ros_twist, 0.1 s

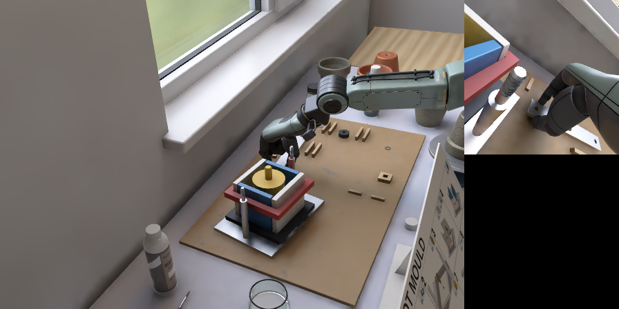R 664 81 779, 4 -1 -100, 99 -14 4, 12, tips 17 35 149, 20 80 150, 8 53 77, -13 51 68. Camera 320 1020 1478, 38 -75 -55, -91 -41 -7

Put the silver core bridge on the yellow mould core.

twist: {linear: {x: 0.000, y: -0.001, z: 0.011}, angular: {x: 0.00, y: 0.00, z: 0.00}}
gripper: {position: 0.000}
thumb: {thumb_x: -0.013, thumb_y: -0.039, thumb_z: 0.011}
index: {index_x: -0.010, index_y: 0.037, index_z: 0.011}
middle: {middle_x: 0.000, middle_y: 0.000, middle_z: 0.000}
ring: {ring_x: 0.000, ring_y: 0.000, ring_z: 0.000}
